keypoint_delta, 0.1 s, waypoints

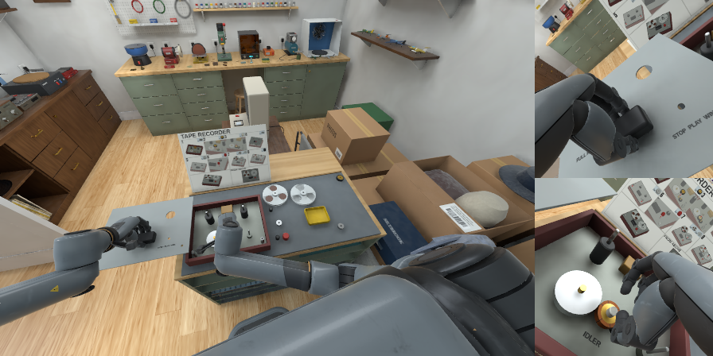R -157 677 310, -1 100 4, -29 -5 96, 12, tips 17 27 108, 26 66 109, 6 44 75, -13 40 67. L -428 600 251, 0 100 -1, 19 -1 -98, 29, tips 17 -24 123, 26 -69 125, 6 -70 125, -15 -70 121. Base. Head -19 49. Camera 753, 0 75 66, 100 0 0

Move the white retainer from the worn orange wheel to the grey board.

R501499500498500503500501494t500500500i499500500m500500500r500500500 L500498499498499516504499487t507451474i497533487m500518493r501510497 B500500500 E502501
